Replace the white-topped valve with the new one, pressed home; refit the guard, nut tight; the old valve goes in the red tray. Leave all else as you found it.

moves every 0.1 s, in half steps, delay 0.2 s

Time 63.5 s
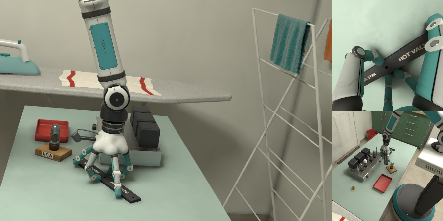C517 R475653561499600500576501565034t500472632i609464631m512520632r488520633l392464633e433499556

Rt500498500i501500500r499502500
Rt500494502m503504500r497504500l499500500
Rt500494503i501500500m505505501r494506501l498500499
Rt500497502i501500500m505504502l497500498
Ri501500500l496499497
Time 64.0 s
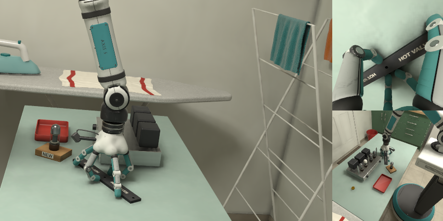C517 R475654561499600500576501565042t500468633i609464631m514523632r485523633l392464633e433499556

Rt500502499i502500499m502501501
Ri503499498r499500500
R499494498l499500499
R499484498
R497472499
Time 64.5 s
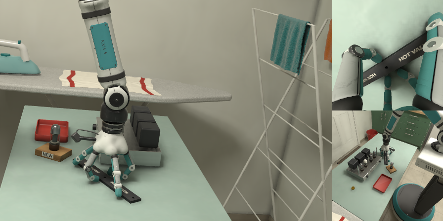C517 R475654561499600500576501565050t500467634i612464630m519526634r481527634l388464630e433499556

R497462499
R499462498
R499468498
R499478498
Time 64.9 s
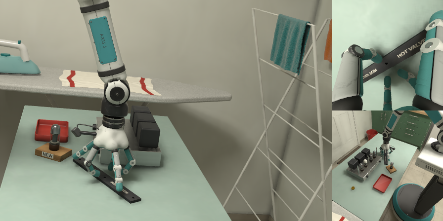C517 R475648561499600500576500565050t500467634i613463629m519527634r481527634l387464629e430495556

hold
hold
hold
hold
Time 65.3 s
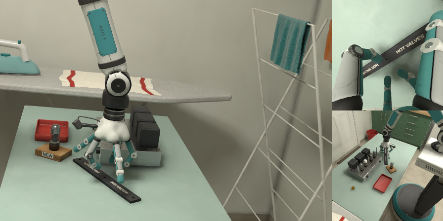C517 R475644561499600500576500565050t500467634i613463629m519527634r481527634l387464629e428491555

R497484499r501499500
R497466499t500503499i498501501m499498499r502497499l502500502
R499444498500502500500t500501500i499500500m500499500r500499500l500499500
R499428498500506500500t500503499i499501501m498497499r502498499l502501502
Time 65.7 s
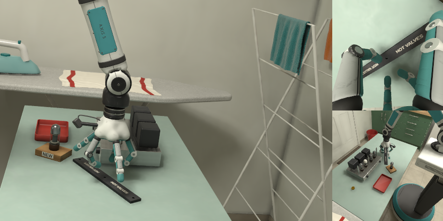C517 R475642561499600500576501565049t500468634i613463629m519527634r481526634l387464629e427491555

R499412507500510500500t500499500i502500499m500500499r500500499l499500499
R498404519500514500500
R497406537500518500500t500499500
R494414555500518500500
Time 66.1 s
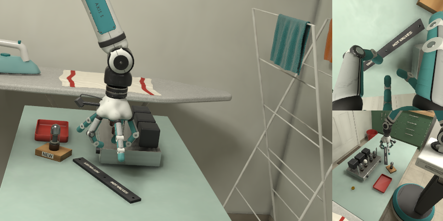C517 R475625563500600500580500561045t500469633i613464629m518525633r482525633l388464630e418481554

R493430571500518500500
R493444582501520502500
R494460593501520502500
R494476599502518499500
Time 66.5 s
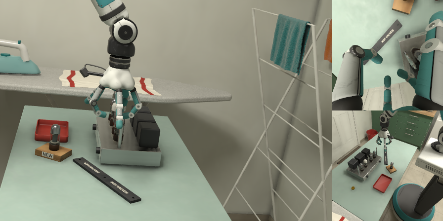C517 R475609576500600500587500549047t500469633i613464629m518525633r482525633l387463629e407473558

R493490600502518499500
R493500600503518501500
R493506600503518501500
R491510601500520500500
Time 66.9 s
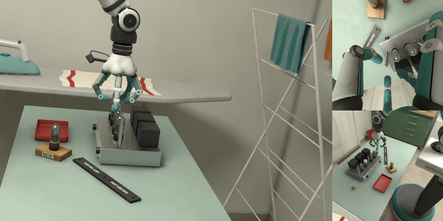C517 R474604598500600500593500536047t500469633i613464629m518525633r482525633l387463629e404473566

R491514601500518500500
R492514598502514499500
R493512587502510499500
R494510573502506499500
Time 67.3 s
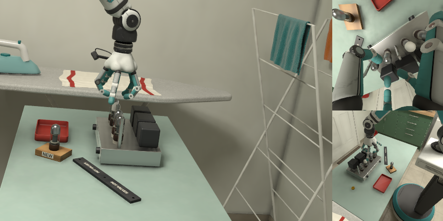C517 R473607620500600499597501523047t500469633i613464629m518526633r482525633l387463629e407478577

R495508553
R496504535
R497500517
hold
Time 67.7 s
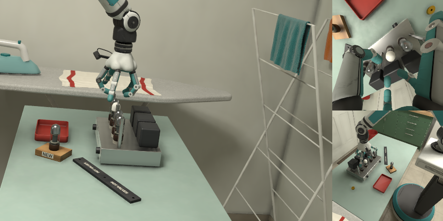C517 R472610635500600499598500519047t500469633i613464629m518526633r482525633l387463629e408484585

hold
hold
R498510496
R498522496502502499500
R498536496
